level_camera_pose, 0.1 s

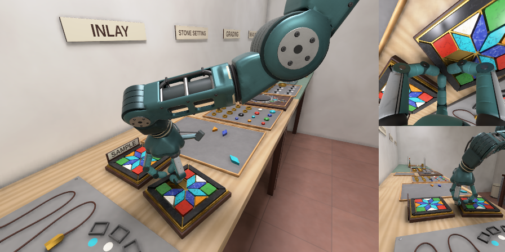R -74 333 397, 0 100 1, -36 1 -93, 15, tips 0 -15 134, 18 10 136, -10 6 137. Base. Camera 352, -2 41 91, 100 5 0
R482583349500600501464501407015t500500500i500500500m500500500 B500500500

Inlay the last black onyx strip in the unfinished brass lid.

R482583349500600501464501407030t500490502i503502500m489506499
